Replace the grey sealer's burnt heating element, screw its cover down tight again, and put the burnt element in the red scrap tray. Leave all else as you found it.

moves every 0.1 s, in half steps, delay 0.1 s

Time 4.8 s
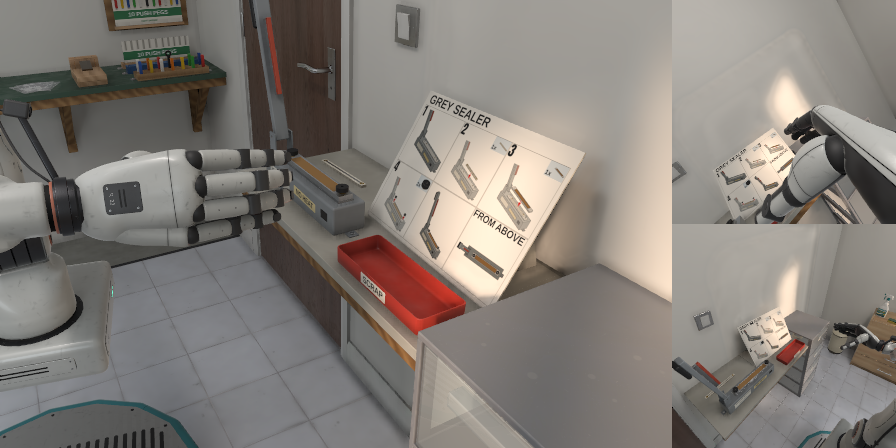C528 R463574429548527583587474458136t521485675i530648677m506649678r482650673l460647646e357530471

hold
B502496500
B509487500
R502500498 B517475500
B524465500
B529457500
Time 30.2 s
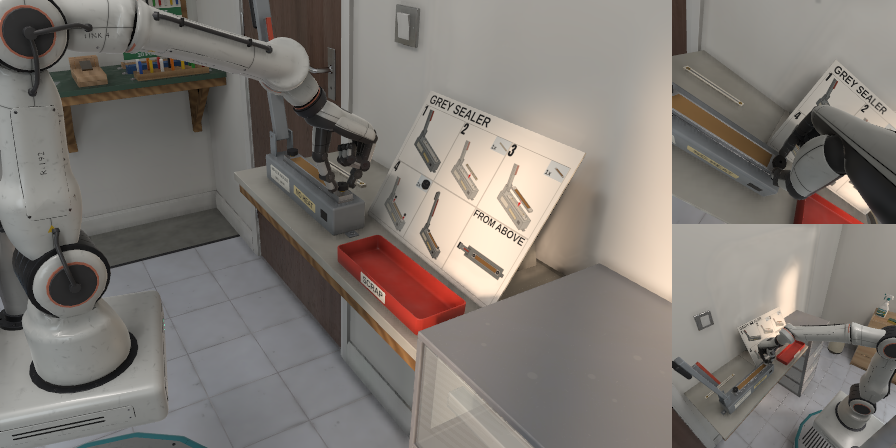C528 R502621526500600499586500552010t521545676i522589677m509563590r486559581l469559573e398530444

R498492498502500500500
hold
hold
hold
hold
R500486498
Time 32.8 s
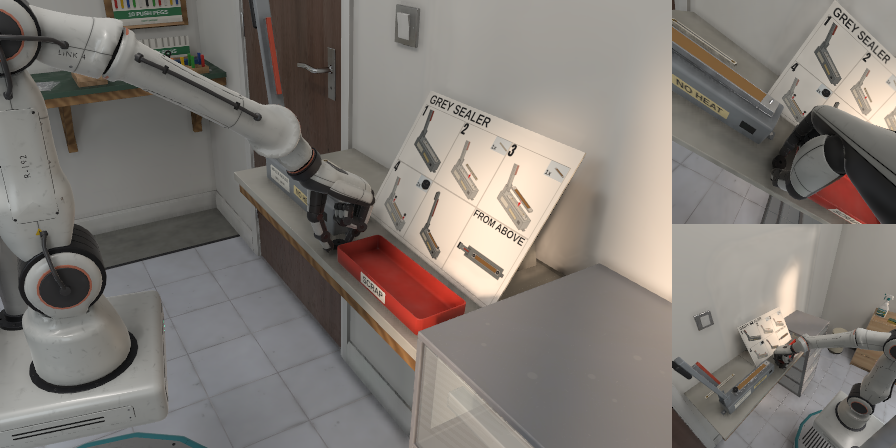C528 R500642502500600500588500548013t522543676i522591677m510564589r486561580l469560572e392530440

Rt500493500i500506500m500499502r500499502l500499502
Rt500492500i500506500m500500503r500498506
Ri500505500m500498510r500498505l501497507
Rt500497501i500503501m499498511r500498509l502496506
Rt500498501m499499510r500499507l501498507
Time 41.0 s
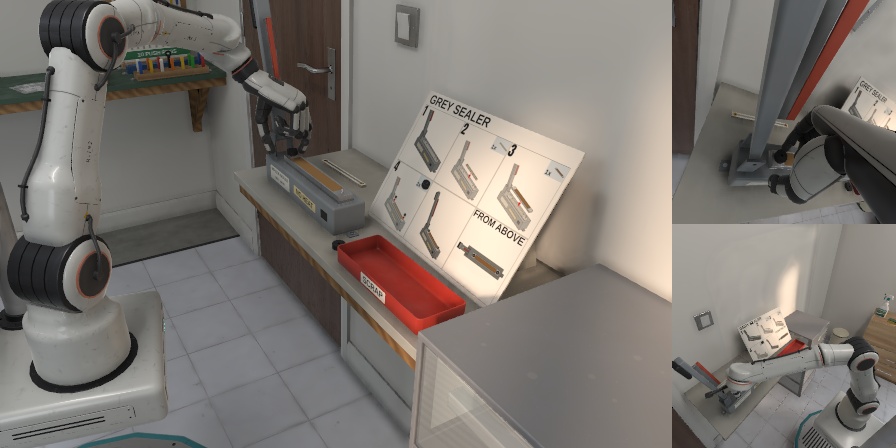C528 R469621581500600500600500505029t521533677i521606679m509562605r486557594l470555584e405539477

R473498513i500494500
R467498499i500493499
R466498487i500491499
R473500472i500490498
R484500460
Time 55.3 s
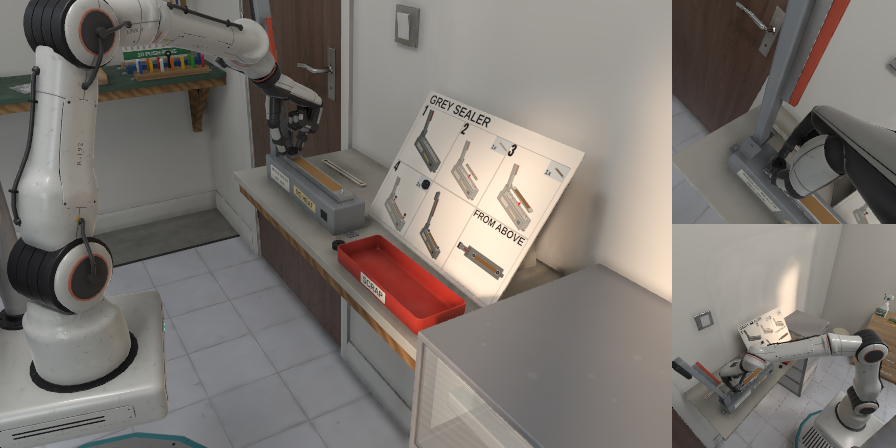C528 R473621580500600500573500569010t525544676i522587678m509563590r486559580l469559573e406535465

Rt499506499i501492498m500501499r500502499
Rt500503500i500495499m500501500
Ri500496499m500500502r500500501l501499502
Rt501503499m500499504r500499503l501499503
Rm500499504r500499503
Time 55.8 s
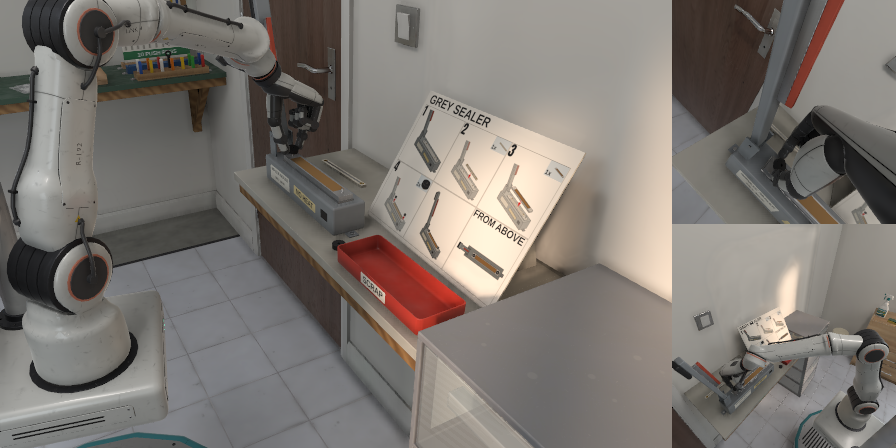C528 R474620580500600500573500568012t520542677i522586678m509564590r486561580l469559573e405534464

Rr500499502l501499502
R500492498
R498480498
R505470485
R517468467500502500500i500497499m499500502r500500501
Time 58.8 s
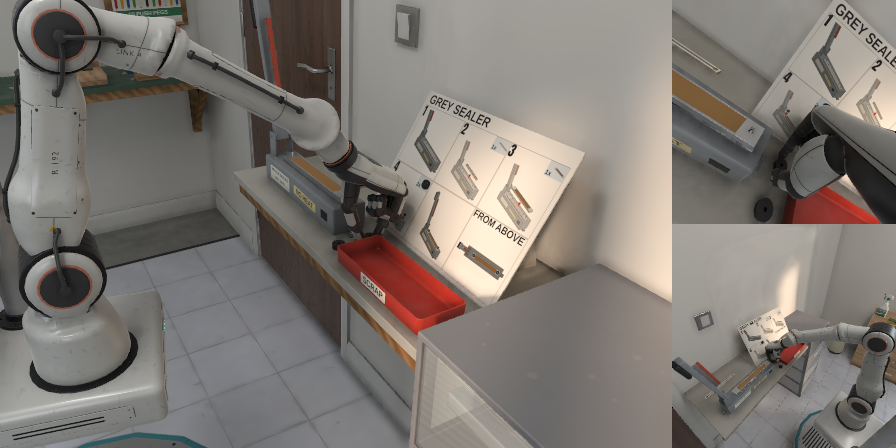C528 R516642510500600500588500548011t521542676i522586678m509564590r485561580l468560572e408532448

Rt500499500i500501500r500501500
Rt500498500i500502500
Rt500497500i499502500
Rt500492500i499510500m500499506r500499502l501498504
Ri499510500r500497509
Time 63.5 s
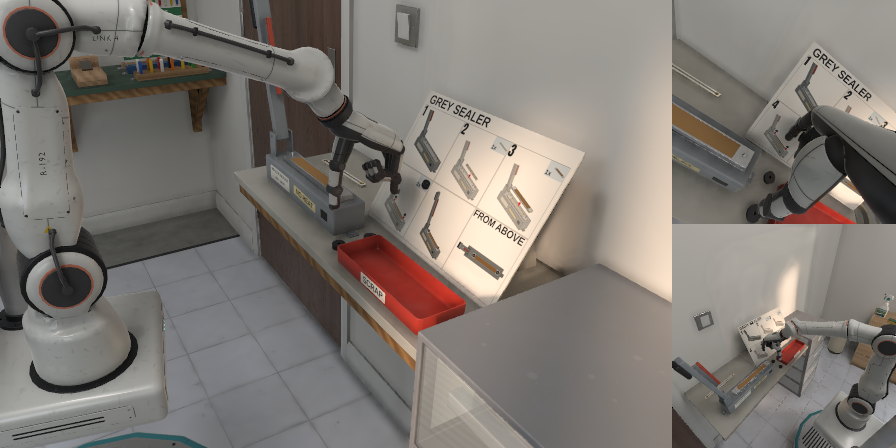C528 R513622514500600500588500548078t522498676i522632678m509562606r486557594l470555584e400531445

R474494535t500514500i500487500
R469492540t500513500i500487498
R465492548t500511498i500488491
R464490552t500509493i501488482
R464490552t501510485i502490482
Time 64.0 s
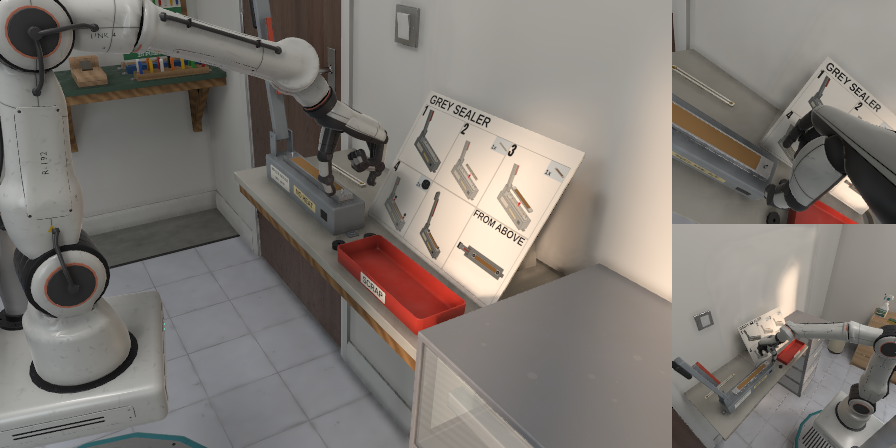C528 R506620525501600500588500547046t521519676i522610674m509562606r486557594l470555584e399531445

R462492551502500502500t501507486i501497491
R462492551t500503492i500498497
R464492552t501505492i500501501
R465492550t501507493i500498500m500500498r500500499l501500499
R465494548t500500498i500499499m500499500r499500500l501500500
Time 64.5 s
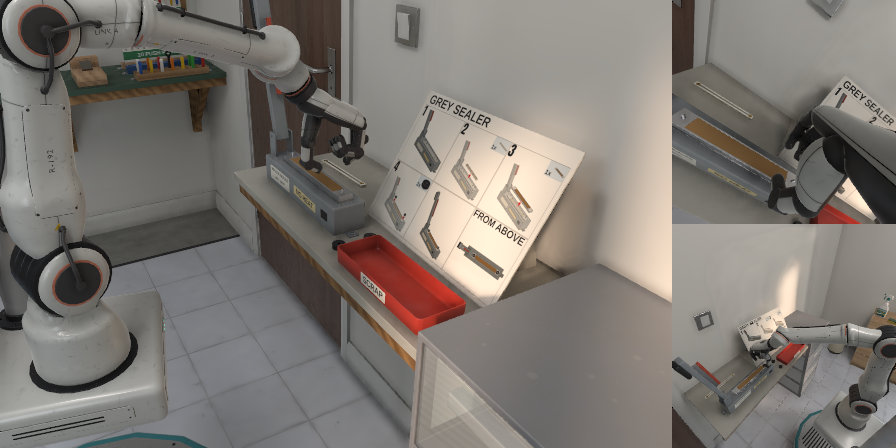C528 R497618539500600500588500547030t523531659i523601658m509562606r486557594l470555584e400531448

R466498544t499497503i500499499m500499500
R474508537t500500502i501498498m500500499r500501499l500500499
R480516526t501502498i500500499m500501500r500500501l500500501
R486518516r500500501l500500501
R490518508t500500498m500500501
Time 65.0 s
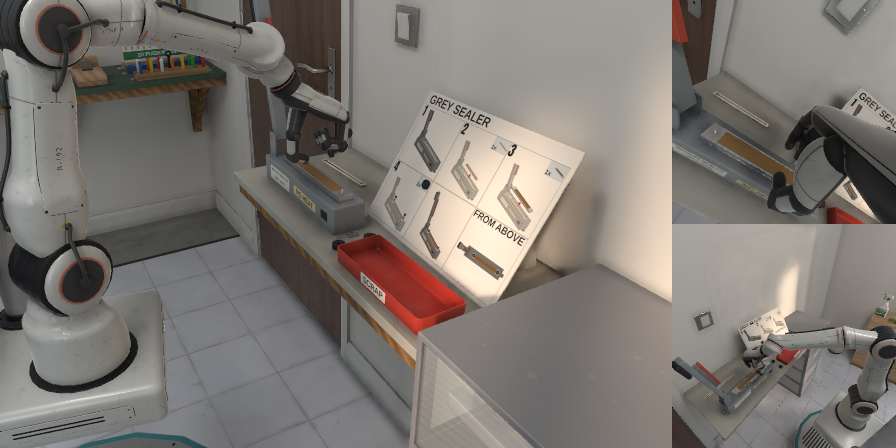C528 R490620551500600500588500547026t523533657i524599656m509562604r486557593l470556584e401531452

R495516503
R500514500
hold
hold
hold
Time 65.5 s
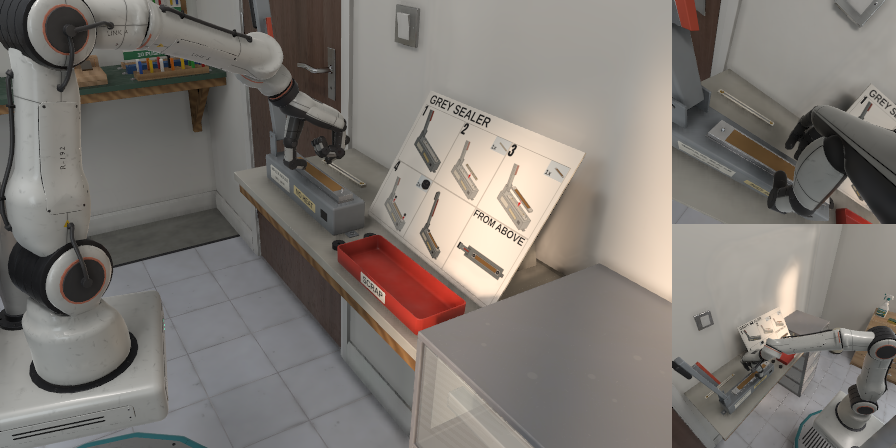C528 R488624553500600500588500547027t523533655i523600656m509562605r486557594l470556585e402532453

R498498498
hold
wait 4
R499506496500498500500
R499514496500496500500
R499516496
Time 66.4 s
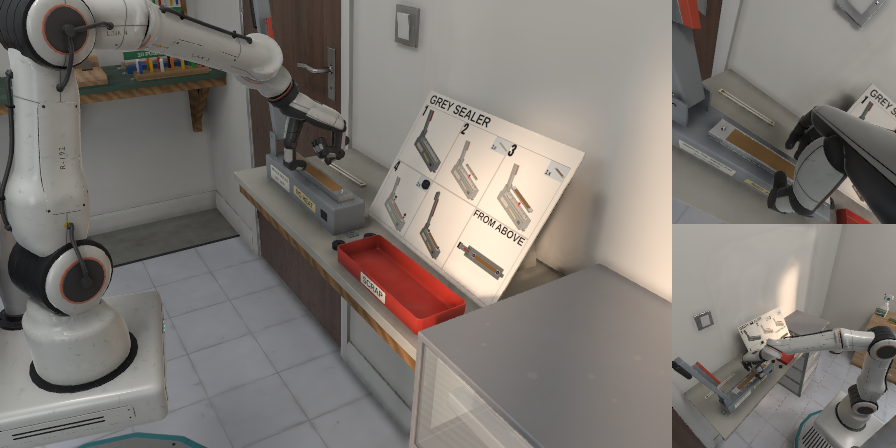C528 R488625552500600500588500548027t523533655i523600656m509562605r486557594l470556585e402532453

R499516496
R500516498
R500516498
R498514498
R498510498
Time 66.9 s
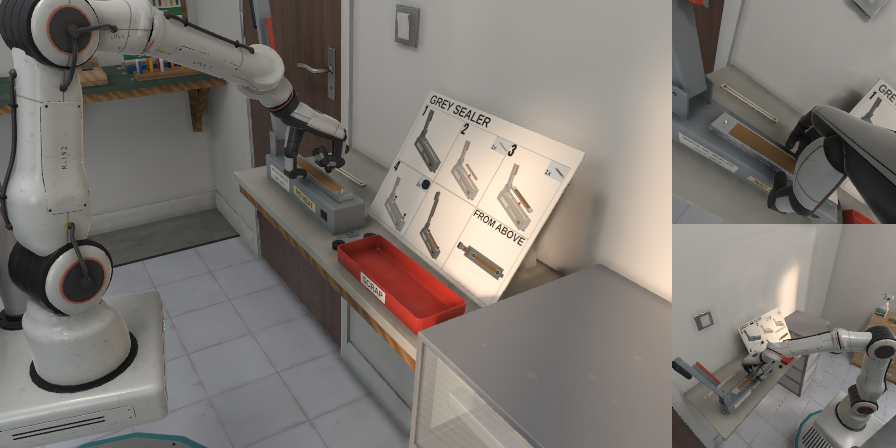C528 R488630552500600500587500549027t523533655i523600656m509562605r486557594l470556585e403532454

hold
hold
Rt501505500i500498501
Rt501510500i501492501
Rt501513500i501488500
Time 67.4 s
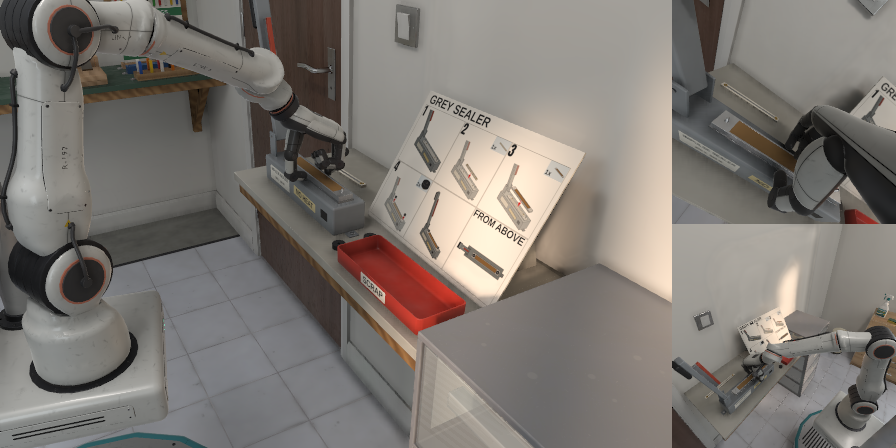C528 R488631552500600500587500549023t523536655i523599657m509562605r486557594l470556585e403532454

Rt500503500i500496500
Rt500498499i500499498m500500499r500500499l501500499
R500500498t501502497i501496496m500500496r500500496l501500496
Rt501506497i501493496m500500495
Ri501494498m500500495r500500496l501501496
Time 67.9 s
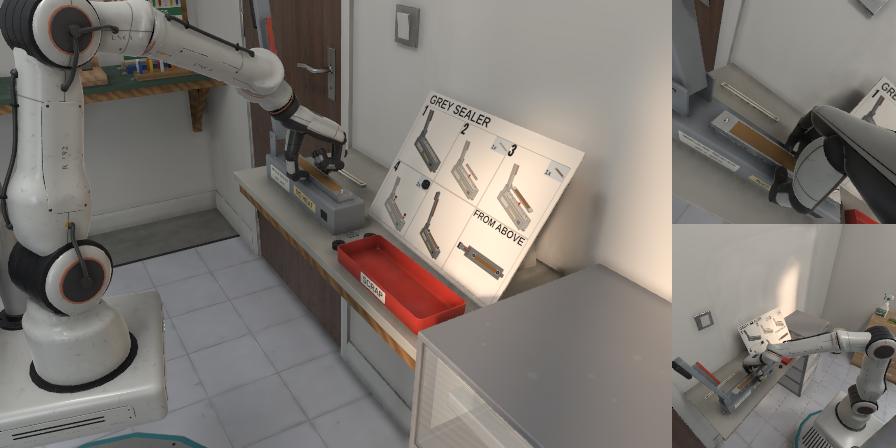C528 R488631552500600500587500549015t524541654i525592655m509562602r486557591l470556582e403532454

Rt501508498i501493499m500500495r500500496l501501496
Rm500500496r500500496
Ri501493498m500500496r500501496l500501497
Rt500509497i501492497m500500496r500501496l500501497
Rm500500496r500501496l500501497
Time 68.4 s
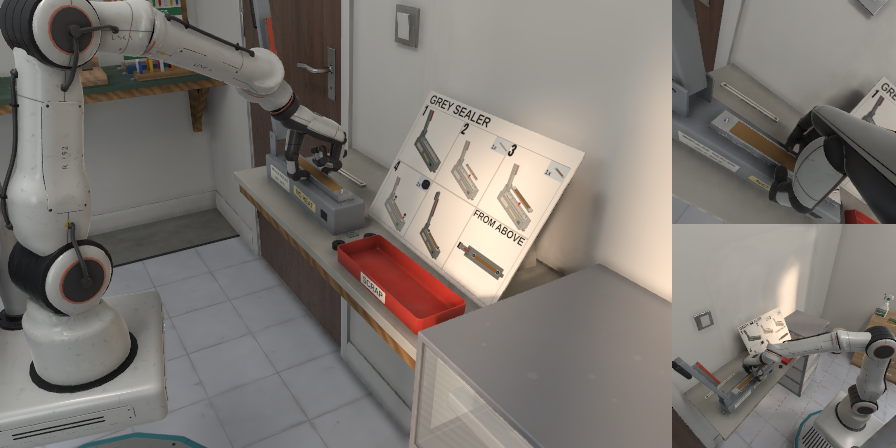C528 R488631552500600500587500549014t524541654i524592656m509562595r486557585l470557577e403532454

R498496498t501509497m500500496r500501496l500501497
R498492498
R500488498m500502498r499502498l500501498
R500486498
R498488498
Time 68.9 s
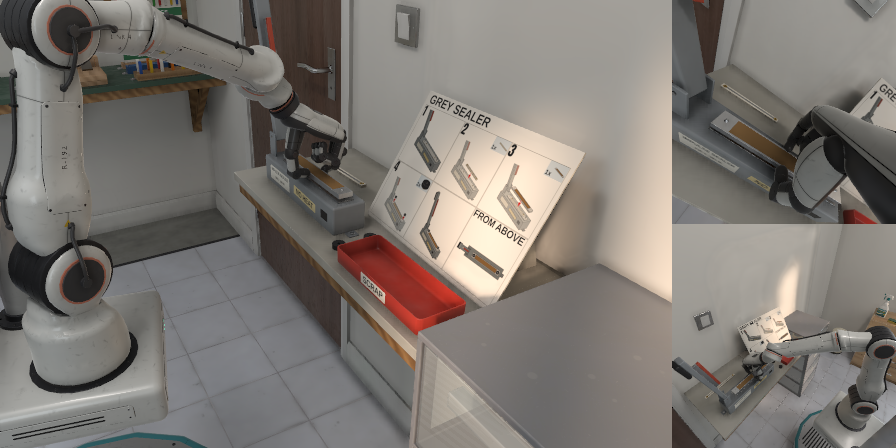C528 R488630552500600500587500549014t524542654i524592656m509563590r486559580l469559573e403532454

R498486498m500501499r500502499
R500484498
R501482496
R499480496
R498478498
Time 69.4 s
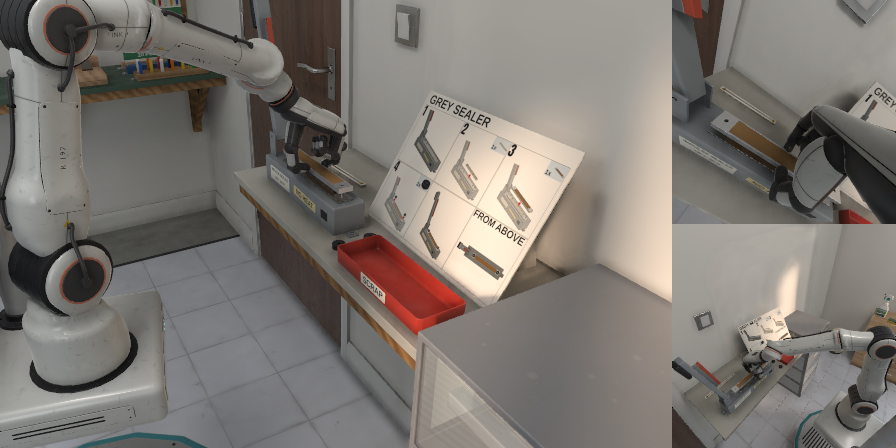C528 R488626552500600500587500549015t524542654i524592656m509565589r486561580l469559572e402532453

R500478500
R500486498
hold
hold
R503490486
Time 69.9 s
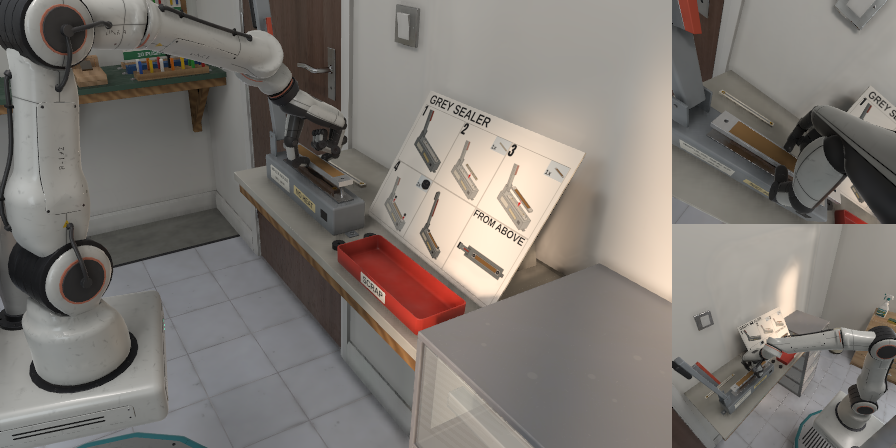C528 R488623552500600500587500549015t524542654i524592656m509565589r486561580l469559572e402531452

R510480473
R517466457
R524456444
R529446431
R533440421
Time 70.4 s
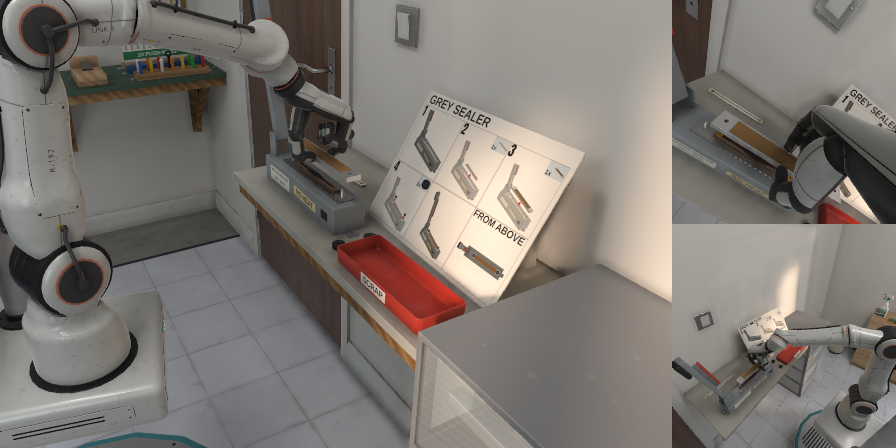C528 R493615542500600500587500549015t524542654i524592656m509565589r486561580l469559572e399531447

R536438420
R536436418498500500500
R536436418
R536436418
R538442416
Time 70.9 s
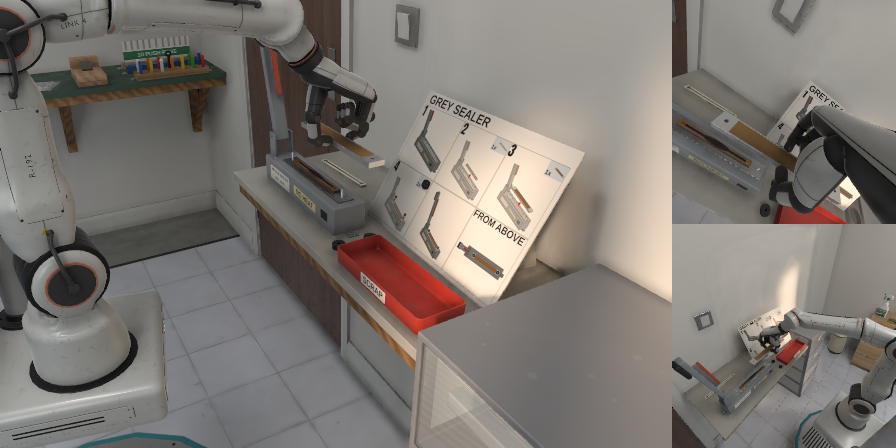C528 R502599520500600501587500549015t524542654i524592656m509565589r486561580l469559572e392530440

R539446414
R543456413498504500500
R548468410498508500500
R553482407498510500500
R554492409498510500500
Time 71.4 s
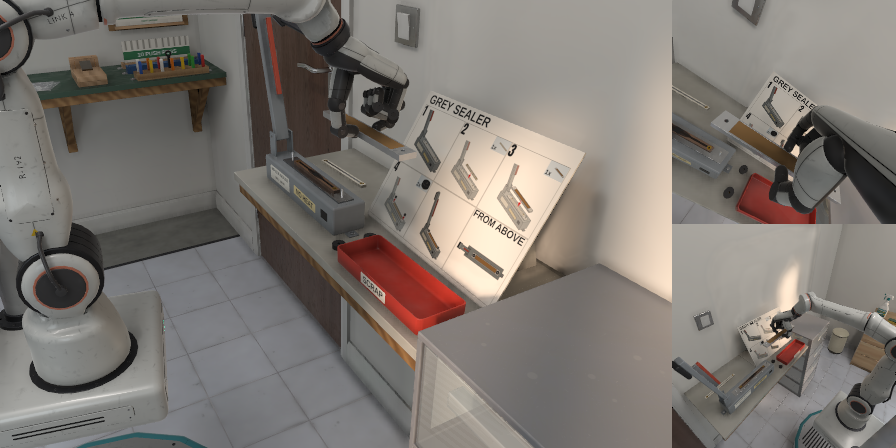C528 R514587496500600501589500546015t524542654i524592656m509565589r486561580l469559572e390530440

R556496410498510500500
R556498410498510500500
R557500408498510500500
R557500408498510500500
R554498409498510498500
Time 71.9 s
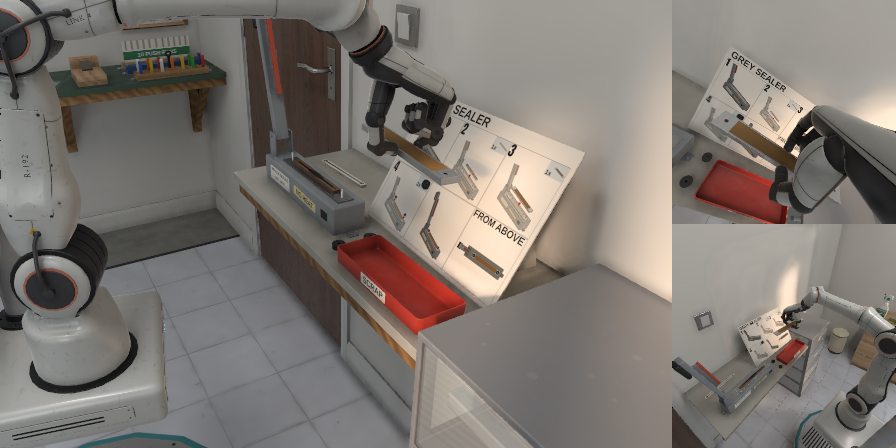C528 R529587472499600501593500538015t524542654i524592656m509565589r486561580l469559572e398530441

R554498409498510498500
R554498409498510498500
R556500410498510500500
R560500413498510500500
R561500415498510498500
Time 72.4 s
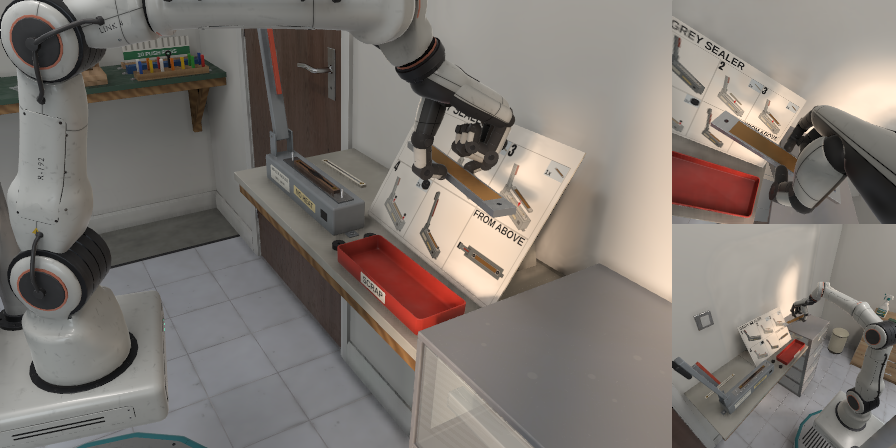C528 R544587447499600501596501529015t524542654i524592656m509565589r486561580l469559572e411532440

R563498415498510498500
R565498418498510498500
R564500420498510498500
R564500420498510498500
R564500420498510498500
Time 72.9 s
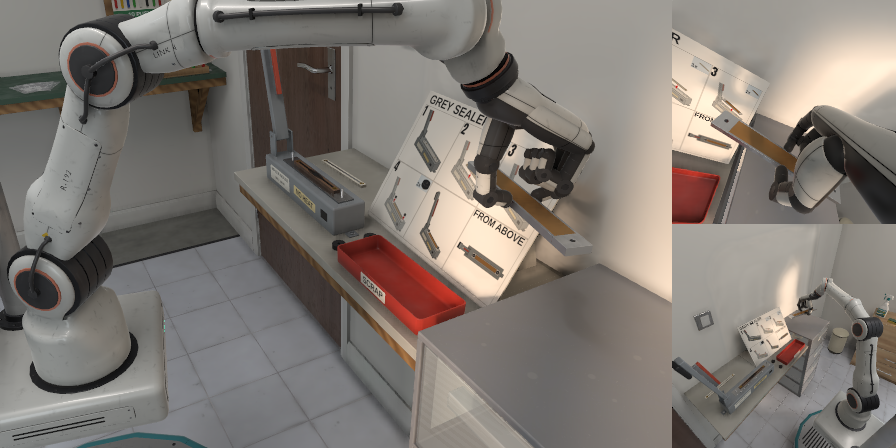C528 R562587424499600501598501521015t524542654i524592656m509565589r486561580l469559572e430539433

R566504420498510498500
R561524427498508498500
R550546437498508498500
R534572458
R518592481
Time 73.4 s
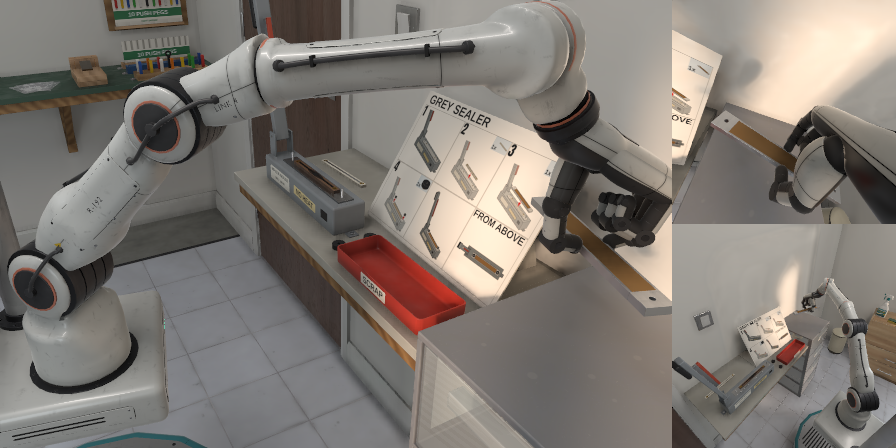C528 R579595404499600500599501513015t524542654i524592656m509565589r486561580l469559572e450553424

R505602495
R498600500500502498500
R497590503
R497576503
R495558503498500498500
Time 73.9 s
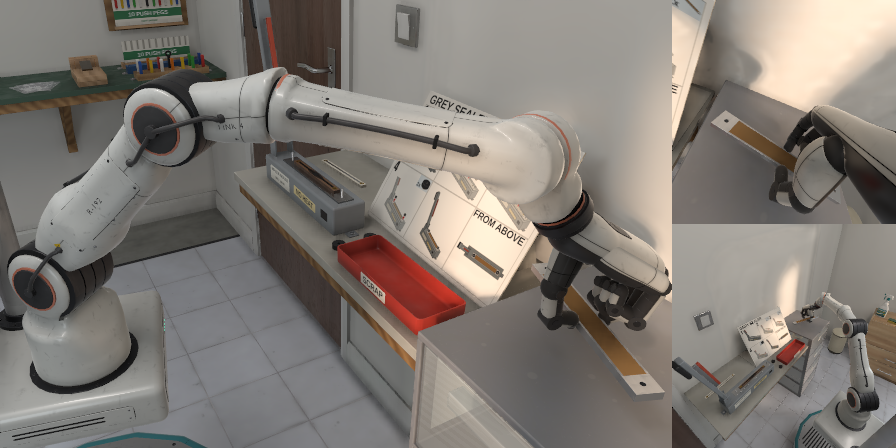C528 R580621402499600501599501512015t524542654i524592656m509565589r486561580l469559572e450554423

R495538503
R497514503
R498502502
hold
hold
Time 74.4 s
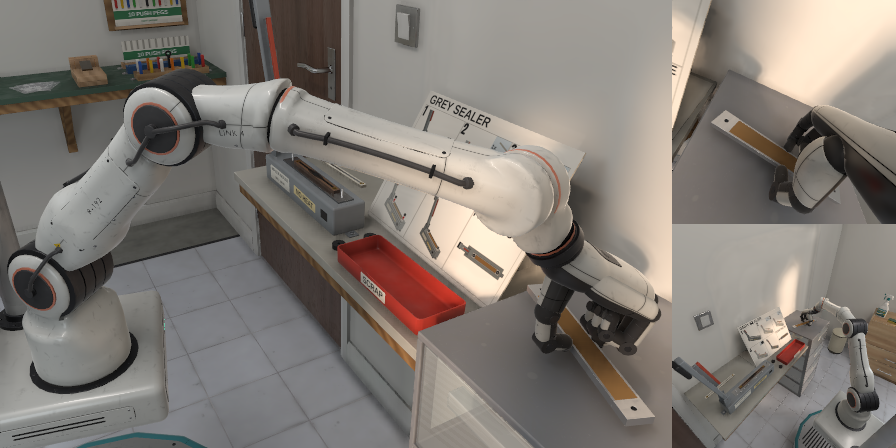C528 R580629402500600500599500512015t524542654i524592656m509565589r486561580l469559572e450553423

hold
hold
R497496505
hold
hold
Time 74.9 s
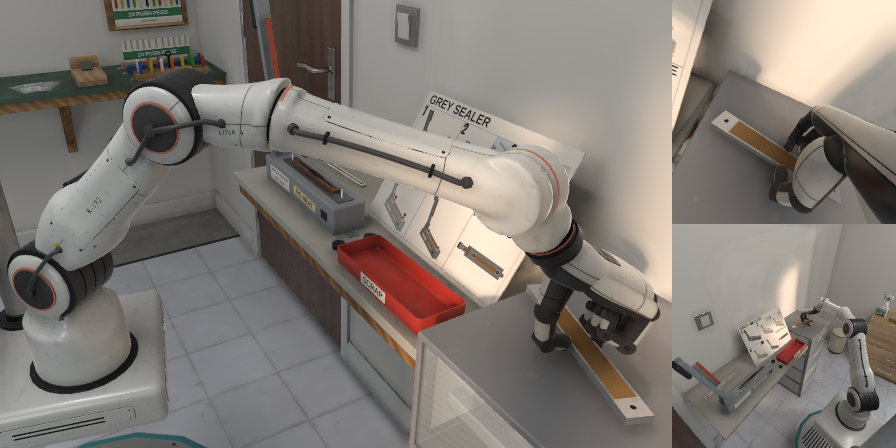C528 R580629403500600500599500512015t524542654i524592656m509565589r486561580l469559572e450553423

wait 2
R498500500
R498504500
R498508502
R498508502
R498506502
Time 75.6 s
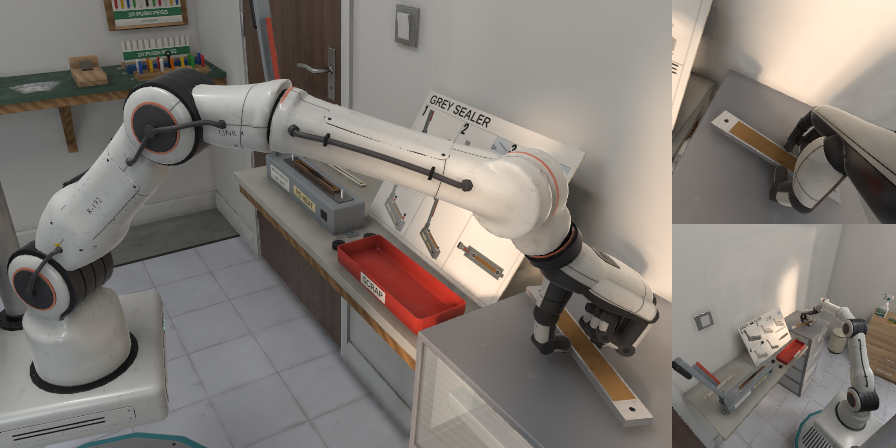C528 R580630403500600500599500512015t524542654i524592656m509565589r486561580l469559572e450553423

R496506499
R496506499
R498506500
R498506502
R498506502
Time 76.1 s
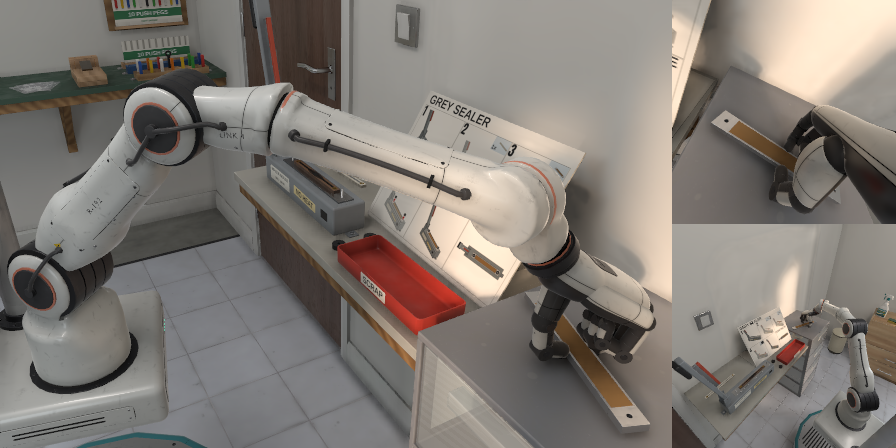C528 R580633403500600500599500512015t524542654i524592656m509565589r486561580l469559572e450554423

R498504502
R498506502
R498496502
hold
hold
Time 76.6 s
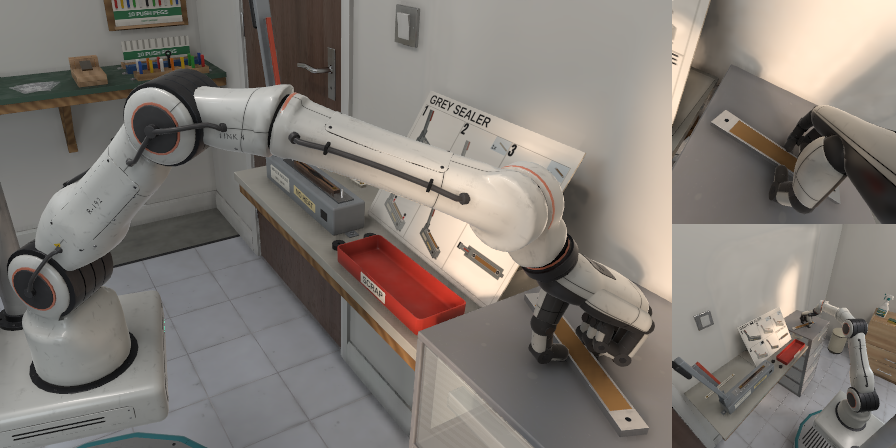C528 R580633403500600500599500512015t524542654i524592656m509565589r486561580l469559572e450554423

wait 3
R498498500t501506498i501495499
Rt500501500i500499500
R498496500t500499500i500501500
Rt500499500i500501500
Rt500498500i500502500
Rt500498500i500502500
Rt499492501i499507499m500499504r500499502l500499502
Rt499494500i499506500m500499508r500496505l501496504
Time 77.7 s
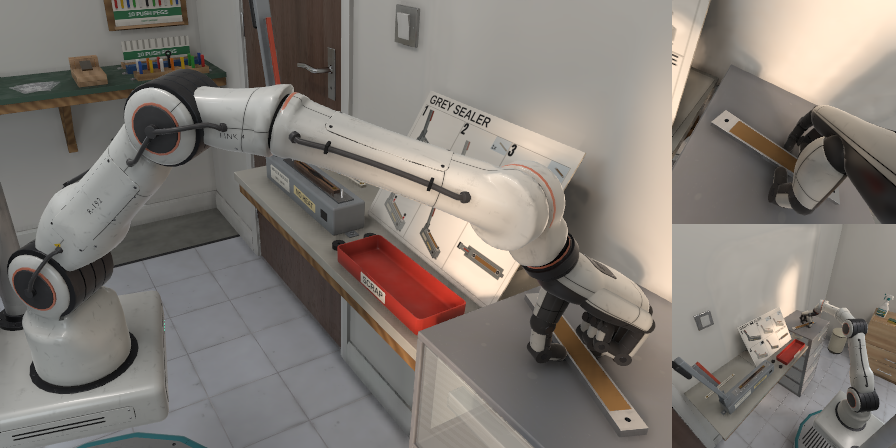C528 R580633403500600500599500512020t524538655i524595656m509564589r486561580l469559572e450554423

Rm500499508r500497509l501497507
Rm500500508r500499506l501499504
Rm500499507r500500503l501500503
Rm500499507r500500503l501500502
Rr500499504l500500502
